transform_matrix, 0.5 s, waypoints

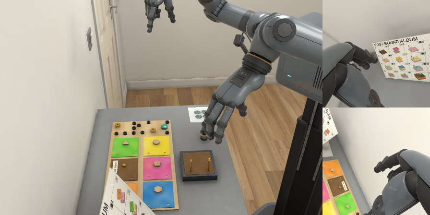R 409 -446 1409, 0 0 -100, 100 -1 0, 68, tips 17 -12 122, 29 101 125, 6 44 75, -13 40 67. L 604 60 1367, 0 0 -100, -100 0 0, 96, tips 17 13 122, 29 -106 123, 6 -107 125, -18 -107 121. Base. Camera 1103 476 1858, -49 -66 -58, -79 61 -3
right matrix: 0.006 1.000 0.000 0.409 1.000 -0.006 0.001 -0.446 0.001 0.000 -1.000 1.409; gripper: 0.068; thumb: 0.017 -0.012 0.122; index: 0.029 0.101 0.125; middle: 0.006 0.044 0.075; ring: -0.013 0.040 0.067
left matrix: 0.000 -1.000 0.000 0.604 -1.000 0.000 0.000 0.060 0.000 0.000 -1.000 1.367; gripper: 0.096; thumb: 0.017 0.013 0.122; index: 0.029 -0.106 0.123; middle: 0.006 -0.107 0.125; ring: -0.018 -0.107 0.121
base: 0.000 0.000 0.000

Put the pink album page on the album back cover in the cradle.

right matrix: 0.128 0.992 -0.001 0.422 0.992 -0.128 -0.001 -0.415 -0.001 -0.001 -1.000 1.307; gripper: 0.036; thumb: 0.017 0.010 0.114; index: 0.026 0.076 0.109; middle: 0.006 0.044 0.076; ring: -0.014 0.040 0.067
